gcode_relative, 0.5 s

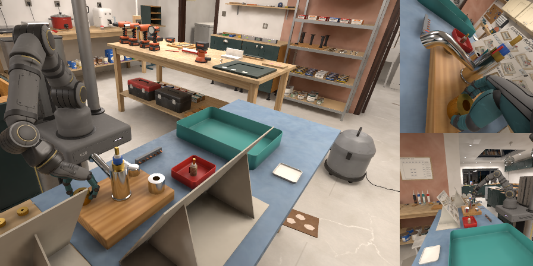R 435 -190 63, 0 0 -100, 71 70 0, 35, tips 13 15 104, 20 62 105, 5 62 105. Base. Camera 991 -430 560, -52 72 -47, 79 61 6

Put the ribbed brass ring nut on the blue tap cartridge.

G91 G1 X-0.5 Y0.0 Z23.8 A0.0 B0.0 C0.0 S19.1
M100 (thumb) -0.1 2.5 -0.6
M100 (index) -0.5 -4.9 -0.6
M100 (middle) 0.2 -4.3 -0.9
